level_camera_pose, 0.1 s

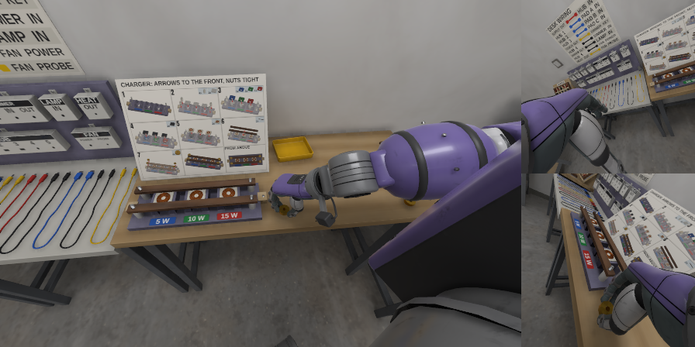R 61 447 268, 0 100 0, -80 0 60, 19, tips 16 29 124, 23 62 125, 6 64 125, -10 41 58. L -389 125 -133, 0 100 0, 53 0 -85, 96, tips 15 12 123, 21 -106 124, 4 -106 125, -13 -107 122. Base. Head -32 49. Camera 503, 0 75 66, 100 0 0
R515612317500600500420500560019t500500500i500500500m500500500r500500500 L403531217500600500553500415096t500500500i500500500m500500500r500500500 B500500500 E500500

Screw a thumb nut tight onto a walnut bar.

R503610314500600500417500555004t501517495i499491497m500492496r500501499 E501500
